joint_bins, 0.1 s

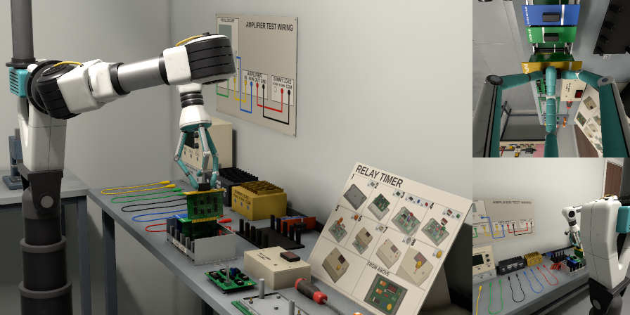R joints 112 50 -111 122 -88 100 -78, 373 -248 198, -1 -37 -93, 85 -50 19, 40, tips 0 -23 200, 21 14 200, 27 -16 165. Torso joints 422. Base. Camera -433 -2036 676, 44 87 -21, 89 -45 0

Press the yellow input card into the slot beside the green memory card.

127 127 128 128 127 127 129 36 128 128 128 128 128 128 128 128 128 128 128 128 128
